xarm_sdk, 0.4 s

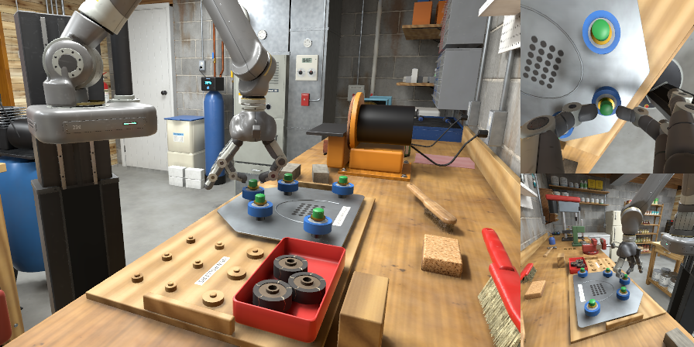R 406 307 981, 0 0 -100, -58 -82 0, 28, tips 0 -27 158, 30 107 170, 0 24 160, -30 106 171. Camera 1115 -222 1234, -76 59 -26, 61 79 1
arm.set_servo_cartesian([405.9, 306.7, 980.8, 179.9, 0.2, -35.2])
arm.set_gripper_position(154)
arm.move_thumb(0.0, -27.2, 158.4)
arm.move_index(30.3, 107.3, 170.4)
arm.move_middle(0.0, 23.7, 160.4)
arm.move_ring(-30.3, 106.4, 170.8)

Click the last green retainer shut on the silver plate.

arm.set_servo_cartesian([404.9, 306.4, 993.3, 179.9, 0.2, -36.2])
arm.set_gripper_position(61)
arm.move_thumb(0.0, -19.8, 157.6)
arm.move_index(30.3, 125.2, 156.7)
arm.move_middle(0.0, 14.2, 160.2)
arm.move_ring(-30.3, 124.5, 157.1)
